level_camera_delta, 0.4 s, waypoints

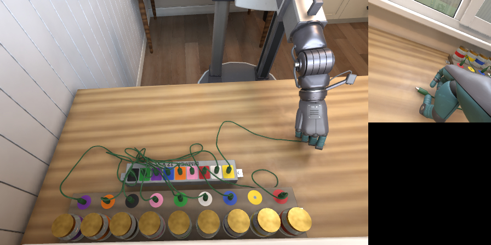R 367 562 303, 29 96 -7, -24 1 -97, 7, tips 18 29 104, 18 66 105, 6 36 86, -8 31 78, -18 32 70. Base. Camera 582, -4 83 56, 100 5 0

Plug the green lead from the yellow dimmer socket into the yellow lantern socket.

R507526495500500500499t500500500i500499500m500500500r500500500l500500500
